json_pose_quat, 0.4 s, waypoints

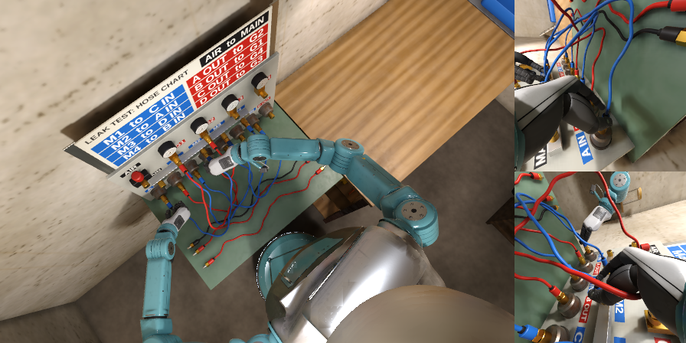R 564 28 1039, 53 9 -84, 7 99 15, 11, tips 15 29 124, 15 65 126, 6 44 74. L 552 240 938, 68 10 -73, 1 99 14, 10, tips 15 -29 124, 16 -64 125, 7 -44 74. Base. Camera 236 106 2104, 19 -16 -97, -64 -77 0
{"right": {"position": [0.564, 0.028, 1.039], "rotation": [0.274, 0.056, 0.958, 0.062], "gripper": 0.011, "thumb": [0.015, 0.029, 0.124], "index": [0.015, 0.065, 0.126], "middle": [0.006, 0.044, 0.074]}, "left": {"position": [0.552, 0.240, 0.938], "rotation": [0.365, 0.028, 0.928, 0.065], "gripper": 0.010, "thumb": [0.015, -0.029, 0.124], "index": [0.016, -0.064, 0.125], "middle": [0.007, -0.044, 0.074]}, "base": [0.000, 0.000, 0.000]}

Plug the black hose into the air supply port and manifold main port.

{"right": {"position": [0.542, 0.040, 1.059], "gripper": 0.012, "index": [0.015, 0.066, 0.125], "middle": [0.006, 0.044, 0.073]}, "left": {"position": [0.532, 0.231, 0.963], "rotation": [0.368, 0.027, 0.927, 0.063], "gripper": 0.011, "thumb": [0.015, -0.028, 0.124], "index": [0.015, -0.065, 0.125], "middle": [0.007, -0.044, 0.075]}}
